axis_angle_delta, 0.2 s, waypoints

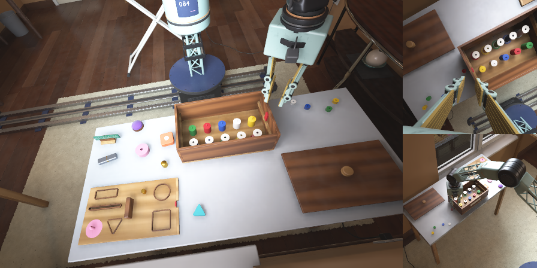R 952 221 883, 0 -1 -100, -59 -80 1, 34. Camera 1353 -27 1363, -54 -2 -84, 13 99 -10

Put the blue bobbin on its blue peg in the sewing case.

position: -1.1 5.5 -0.7; rotation: 0.25 0.04 0.97 2.0
